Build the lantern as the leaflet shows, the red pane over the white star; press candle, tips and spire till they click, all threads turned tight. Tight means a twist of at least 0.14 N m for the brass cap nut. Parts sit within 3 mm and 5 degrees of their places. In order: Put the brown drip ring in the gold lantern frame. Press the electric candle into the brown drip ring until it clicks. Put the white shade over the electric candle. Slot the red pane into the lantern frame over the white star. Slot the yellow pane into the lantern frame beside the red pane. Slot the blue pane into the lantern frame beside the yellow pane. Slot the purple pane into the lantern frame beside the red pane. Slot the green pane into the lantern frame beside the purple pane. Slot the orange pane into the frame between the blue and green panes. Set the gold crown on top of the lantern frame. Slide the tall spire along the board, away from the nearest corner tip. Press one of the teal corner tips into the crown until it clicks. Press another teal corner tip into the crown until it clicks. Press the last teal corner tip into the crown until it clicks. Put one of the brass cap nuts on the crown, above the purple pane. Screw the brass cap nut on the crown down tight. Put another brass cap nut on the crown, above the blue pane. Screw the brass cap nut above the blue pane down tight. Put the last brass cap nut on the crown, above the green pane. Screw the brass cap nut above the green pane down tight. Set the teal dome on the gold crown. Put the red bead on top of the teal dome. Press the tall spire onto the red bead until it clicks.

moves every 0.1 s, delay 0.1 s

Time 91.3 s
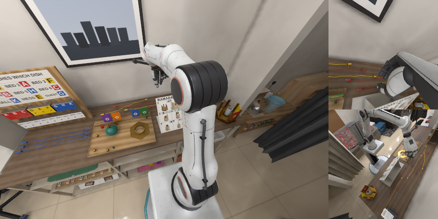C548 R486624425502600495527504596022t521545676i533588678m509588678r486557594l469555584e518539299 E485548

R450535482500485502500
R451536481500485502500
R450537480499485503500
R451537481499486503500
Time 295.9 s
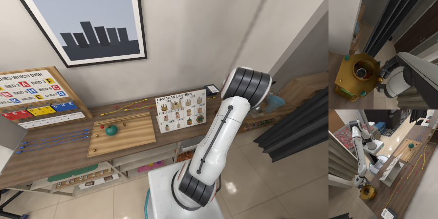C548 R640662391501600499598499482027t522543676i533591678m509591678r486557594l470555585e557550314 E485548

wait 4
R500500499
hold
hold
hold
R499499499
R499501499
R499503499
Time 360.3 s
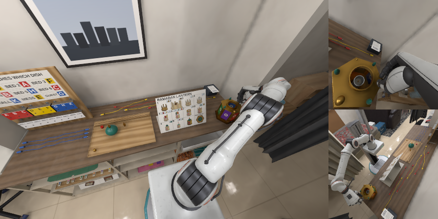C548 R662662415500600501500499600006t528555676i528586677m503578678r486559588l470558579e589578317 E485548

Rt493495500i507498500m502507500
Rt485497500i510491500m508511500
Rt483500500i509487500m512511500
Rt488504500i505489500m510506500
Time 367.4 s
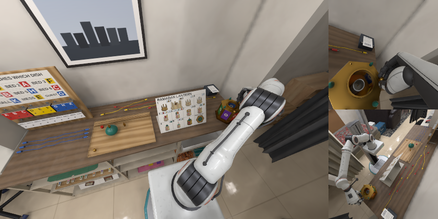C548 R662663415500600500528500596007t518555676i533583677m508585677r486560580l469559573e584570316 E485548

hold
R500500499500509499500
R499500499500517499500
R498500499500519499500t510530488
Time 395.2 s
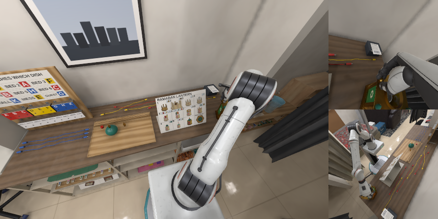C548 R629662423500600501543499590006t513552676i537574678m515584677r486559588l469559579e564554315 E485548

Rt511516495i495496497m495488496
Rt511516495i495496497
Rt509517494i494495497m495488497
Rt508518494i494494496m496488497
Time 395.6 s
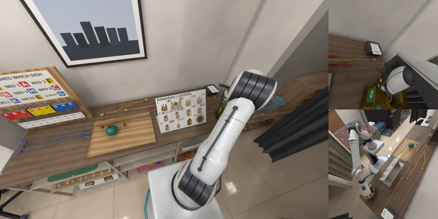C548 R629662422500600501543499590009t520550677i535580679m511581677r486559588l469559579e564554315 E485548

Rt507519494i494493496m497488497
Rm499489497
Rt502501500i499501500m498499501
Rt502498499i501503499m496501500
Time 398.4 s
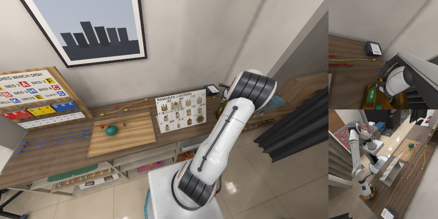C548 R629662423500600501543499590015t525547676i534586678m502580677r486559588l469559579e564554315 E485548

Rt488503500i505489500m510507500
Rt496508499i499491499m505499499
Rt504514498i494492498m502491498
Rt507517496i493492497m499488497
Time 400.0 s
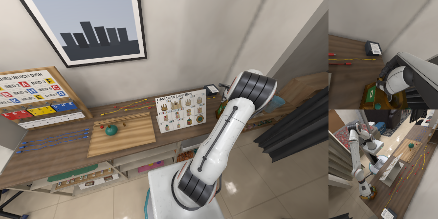C548 R629663422500600501543499590009t528550677i529586678m505575677r486559588l469559579e564554315 E485548

Rt498497500i505500500m498505501
Rt491497500i508495500m504509500
Rt485500500i510490500m509511500
Rt485502500i506489500m510509500
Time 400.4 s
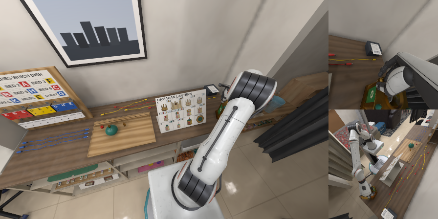C548 R629663423500600501543499590016t522546677i537584678m505582677r486559588l469559579e564554315 E485548

Rt492506499i501491499m507502499
Rt501512498i496492498m503494498
Rt507517496i493491497m500489497
Rt511515497i495496499m498487496
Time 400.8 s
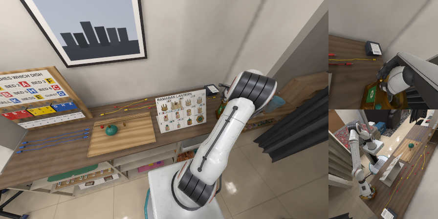C548 R629663422500600501543499590006t512552676i539573678m514585677r486559588l469559579e564554315 E485548

hold
Rt511515496i496496498
Rt510516495i496496497m496488496
Rt510516494i495496497m495488496
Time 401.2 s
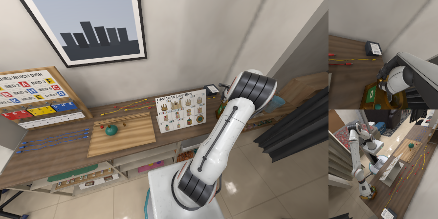C548 R629662423500600501543499590008t516551677i537576679m514583677r486559588l469559579e564554315 E485548

Rt510517494i494495497
Rt509518494i494494497m496488497
Rt507519494i494493496m497488497
hold
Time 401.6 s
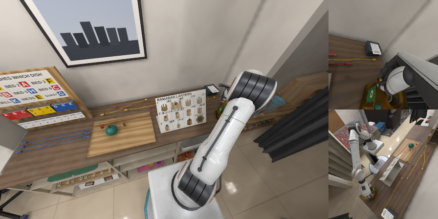C548 R629663422500600501543499590008t524550677i532582679m508578677r486559588l469559579e564554315 E485548

Rt503502499i498501499m498498500
Rt502499500i501502500m496501501
Rt502497499i502503499m495502501
Rt500497499i503501499m497503500
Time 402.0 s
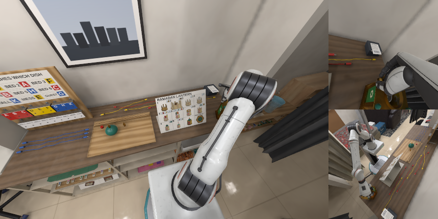C548 R629663422500600501543499590010t528549677i530586679m504575677r486559588l469559579e564554315 E485548

Rt493497500i507498500m501507500
Rt486499500i509492500m507511500
Rt484501500i508488500m511511500
Rt490504500i503490500m509505500
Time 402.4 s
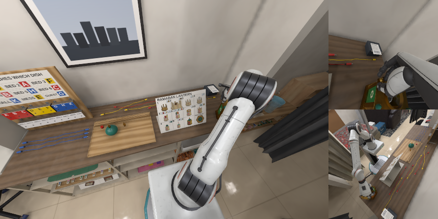C548 R629663423500600501543499590015t518546676i539581678m507585677r486559588l469559579e564554315 E485548

Rt498509499i498492499m505497499
Rt505515498i494492498m501490498
Rt508518496i493492497m499488497
Rt511514497i496496499m498488496
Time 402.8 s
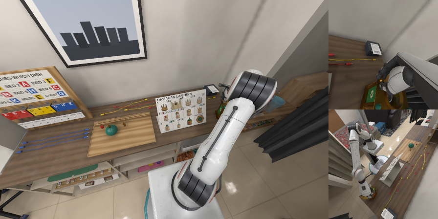C548 R629662423500600501543499590005t512552676i538573678m515585677r486559588l469559579e564554315 E485548

Rt511514496i497497498m497488495
Ri496497498m496488496
Rt510516495i495496497m495488496
Rt510517494i494495497m495487496
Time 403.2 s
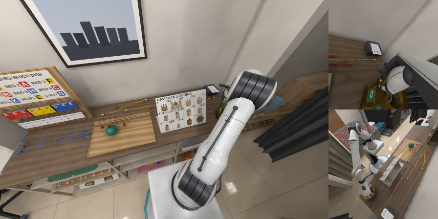C548 R629662423500600501543499590008t516551677i536577679m513583677r486559588l469559579e564554315 E485548

Rt510518494i494495496m495487496
Ri494494496m496487497
Rt508519494i495492496m497488497
Rm499489497
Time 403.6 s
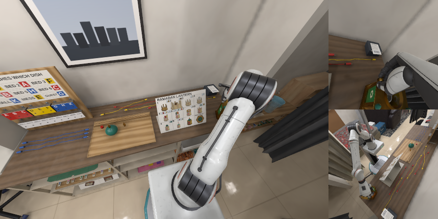C548 R629662422500600501543499590009t525550677i530583678m507577677r486559588l469559579e564554315 E485548

Rt502500499i500501499m497500500
Rt501497499i502504499m495502500
Rt501496500i503503500m495504501
Rt496497500i505499500m499506501
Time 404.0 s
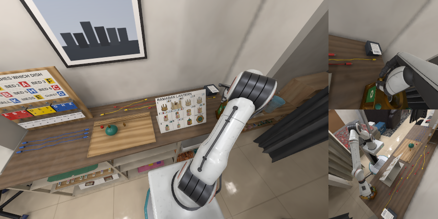C548 R629663422500600501543499590011t528549676i530587678m502575677r486559588l469559579e564554315 E485548

Rt489498500i509494500m505510500
Rt484500500i509489500m510511500
Rt486502500i506489500m511508500
Rt495507499i500491499m507501499
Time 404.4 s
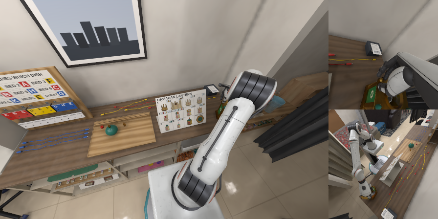C548 R629663423500600501543499590015t515546676i541579678m509587677r486559588l469559579e564554315 E485548

Rt503513498i495492498m503492498
Rt508518496i493492497m499488497
Rt511515497i495496499m498487496
Ri496497499m497488496
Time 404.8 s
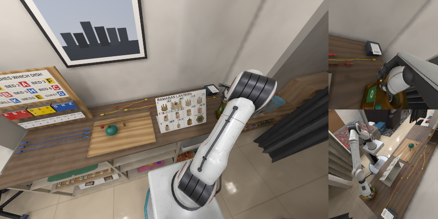C548 R629662423500600501543499590005t512552676i538573678m515585677r486559588l469559579e564554315 E485548

Rt511515496m496488496
Rt510516495i496496497m495488496
Rt510516495i495496497m495488496
Rt510517494i494495496m496488496
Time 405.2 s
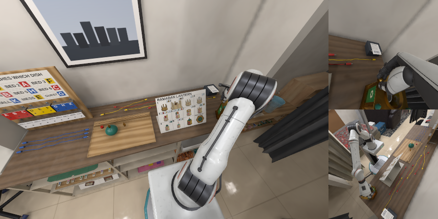C548 R629662423500600501543499590008t517551677i536578679m512582677r486559588l469559579e564554315 E485548

Rt509518494i494494497m496487497
Rt508519494i494493496m497488497
Rm498489497
Rt503501499i498501499m498498500
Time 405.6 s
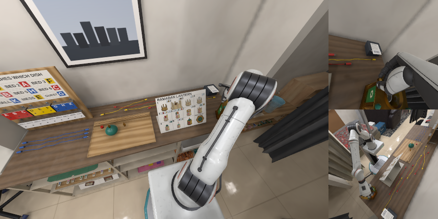C548 R629662422500600501543499590008t526550677i530584679m506575677r486559588l469559579e564554315 E485548

Rt502498499i501502499m496501500
Rt502497500i502503500m495503501
Rt499497500i504501500m497505501
Rt492497500i507497500m503508500
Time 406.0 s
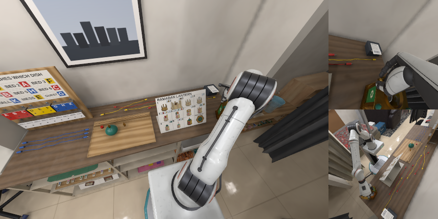C548 R629663423500600501543499590012t529548676i531587678m501576677r486559588l469559579e564554315 E485548

Rt485499500i510491500m509511500
Rt484502500i507488500m511510500
Rt491505500i503490500m508504500
Rt500511498i497492498m504496498
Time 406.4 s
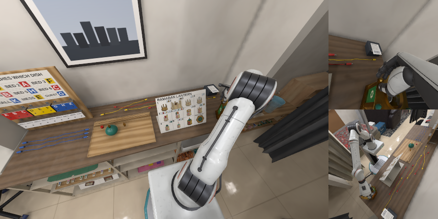C548 R629663423500600501543499590014t512547677i541577679m512588677r486559588l469559579e564554315 E485548

Rt506516496i493492497m501489497
Rt508517496i493492497m499488497
Rt511514497i496497499m497488496
Rm496488496
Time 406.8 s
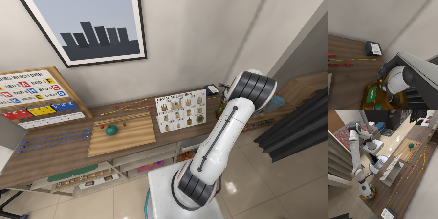C548 R629663423500600501543499590005t512552676i537573678m515585677r486559588l469559579e564554315 E485548

Rt511515496i496497498m496488496
Rt511516495i495496497m495488496
Rt510517494i494495496m495487496
Rt509518493i494494496
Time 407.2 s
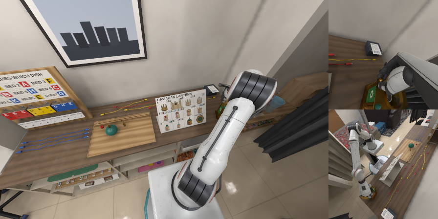C548 R629662422500600501543499590009t519550677i535579679m511581677r486559588l469559579e564554315 E485548

Rt508519494i494493496m497488497
Rt506519494i495492496m498489497
Rm499490497
Rt502500500i500501500m497500501
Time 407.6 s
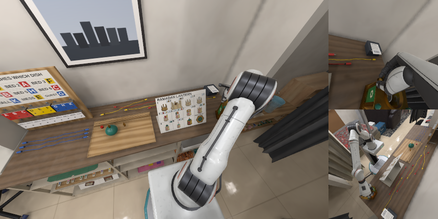C548 R629663422500600501543499590007t527551677i529584678m506575676r486559588l469559579e564554315 E485548

Rt501496500i502503500m495502501
Rt500496500i503502500m495504501
Rt495497499i506499499m500507500
Rt488498500i509493500m506510500
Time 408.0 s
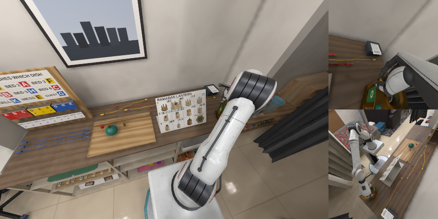C548 R629662423500600501543499590013t528547677i531587678m501577677r486559588l469559579e564554315 E485548

Rt484501500i509489500m511511500
Rt488503500i505489500m510507500
Rt496508499i499491499m506499499
Rt504514497i494492498m502491498
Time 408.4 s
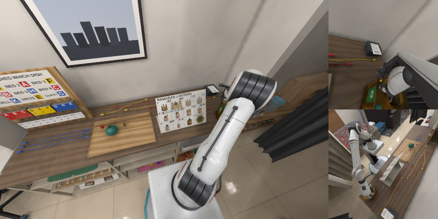C548 R629663423500600501543499590012t512548676i541575678m513588677r486559588l469559579e564554315 E485548

Rt507518496i493492497m499488497
Rt510515497i496496499m497488496
Rt510514497i496497499m497488496
Rt511515496i496497498m496488496
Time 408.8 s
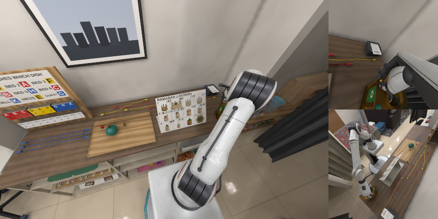C548 R629662423500600501543499590006t514552677i537574679m515584677r486559588l469559579e564554315 E485548

Rt511516495i495496497m495488496
Rt511516494i495496496m495487496
Rt510517494i494495496m496487496
Rt508518494i494493496m497488497
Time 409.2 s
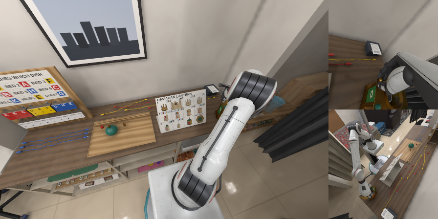C548 R629662422500600501543499590009t521550677i534580679m510581677r486559588l469559579e564554315 E485548

Rt506519494i495492496m497488497
Ri496491496
Rt501501499i499501499m497499500
Rt501497500i502503500m495502501
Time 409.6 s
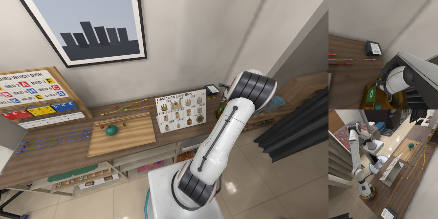C548 R629663422500600501543499590007t528551677i528585678m506574677r486559588l469559579e564554315 E485548

Rt501496500i503503500m495503501
Rt497497500i505500500m498505501
Rt490498500i508495500m504509500
Rt485500500i509490500m509511500
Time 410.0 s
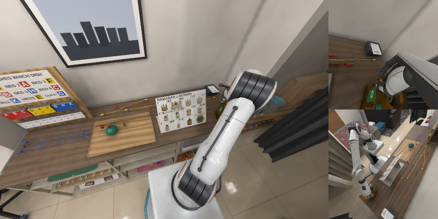C548 R629663423500600501543499590014t526547677i533587678m502578678r486559588l469559579e564554315 E485548

Rt486502500i506489500m511509500
Rt493506499i502491499m508502499
Rt501512498i496491498m503494498
Rt507517496i493491497m500489497
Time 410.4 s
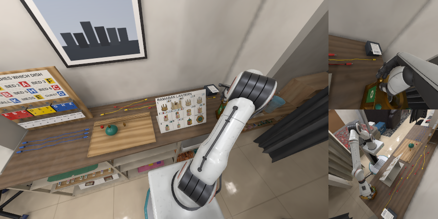C548 R629663423500600501543499590009t511550676i541574678m514587677r486559588l469559579e564554315 E485548

Rt511515497i494496499m498487496
hold
Rt511515496i496497498m496488496
hold
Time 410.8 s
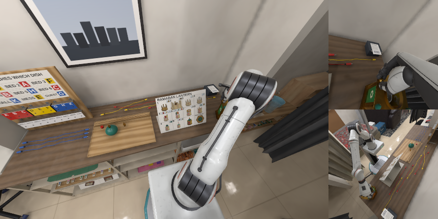C548 R629662423500600501543499590007t515551677i537575679m514584677r486559588l469559579e564554315 E485548

Rt510516494i495496496m495488496
Rt510517494i494495496m495488496
Rt510518494m496487497
Ri495493497m498488497
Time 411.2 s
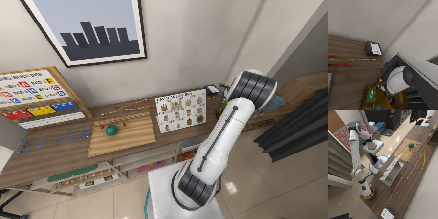C548 R629662422500600501543499590009t521550677i533581678m509580677r486559588l469559579e564554315 E485548

Rt506519494i495491496m499489497
Rt502502499i497501499m498498500
Rt501499499i500502499m496501500
Rt501497500i502503500m495503501
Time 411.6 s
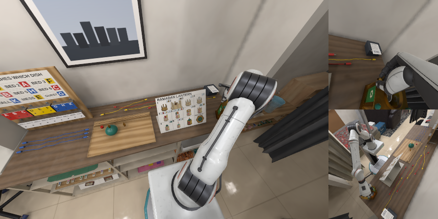C548 R629662422500600501543499590009t528550677i528586678m506574676r486559588l469559579e564554315 E485548

Rt500497500i504501500m496504501
Rt494497500i507497500m501507501
Rt487499500i510492500m507510500
Rt484501500i508489500m511510500
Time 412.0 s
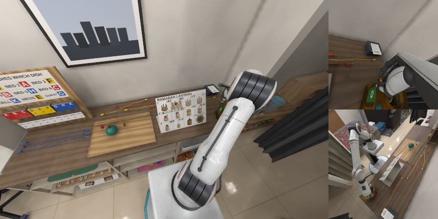C548 R629663423500600501543499590015t524546676i535585678m503581677r486559588l469559579e564554315 E485548

Rt489504500i503490500m509506500
Rt498509499i498491499m505498499
Rt505515497i494491497m501490497
Rt508518496i493492497m499488497
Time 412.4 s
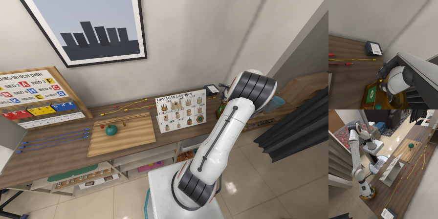C548 R629663423500600501543499590007t512551676i540572678m514586677r486559588l469559579e564554315 E485548

Rt510514497i496497499m498488496
Rt511514496i496497499m497488496
Rt511515496i496497498m496488496
Rt511516495i495496497m495488496
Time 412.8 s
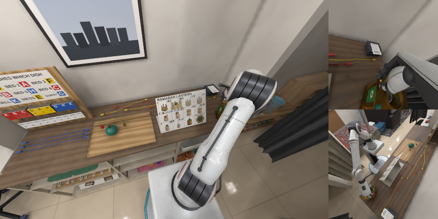C548 R629662423500600501543499590007t515551677i537575679m514584677r486559588l469559579e564554315 E485548

Rt510517494i495496496m495488496
Rt509518493i494495496m496487496
Rt508518494i494493496m497488497
Rt506519494i495492496m498488497
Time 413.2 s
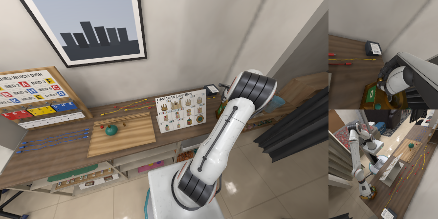C548 R629663422500600501543499590009t523550677i532582678m509579677r486559588l469559579e564554315 E485548

Ri496491496m498490497
Rt502501499i499501499m497499500
Rt502497500i502503500m495502501
Rt501496500m495503501
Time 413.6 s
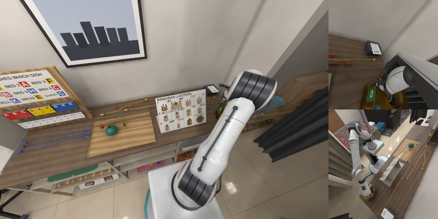C548 R629663422500600501543499590009t528550677i529586678m505574676r486559588l469559579e564554315 E485548

Rt496497500i506499500m499506501
Rt489498500i509494500m505510500
Rt484500500i510489500m510511500
Rt486502500i505489500m510508500
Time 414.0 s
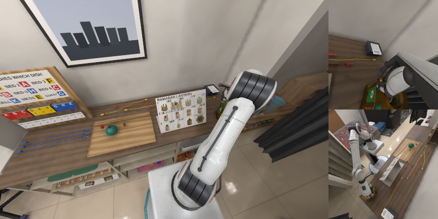C548 R629663423500600501543499590015t520546677i538583679m505583677r486559588l469559579e564554315 E485548

Rt495507499i500491499m507501499
Rt503513498i495492498m503493498
Rt508518496i493492497m500488497
Rt511515497i495496499m498487497
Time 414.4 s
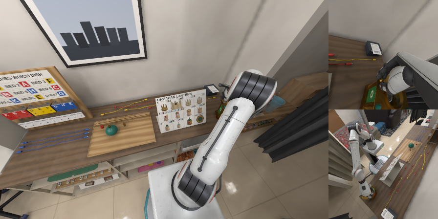C548 R629663423500600501543499590005t512552676i539572678m515585677r486559588l469559579e564554315 E485548

Ri496497499m497488496
Rt511515496i496497498m496488496
Rt510516495i496496497m495488496
Rt510517494i495496497m495488496
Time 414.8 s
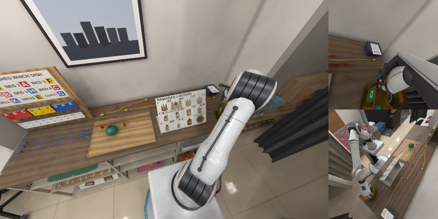C548 R629662423500600501543499590007t516551677i536576679m514583677r486559588l469559579e564554315 E485548

Rt510517493i494495496m495488496
Rt509518494i494494496m496488497
Ri494492496m497488497
Rt505519494i496491496m499490497
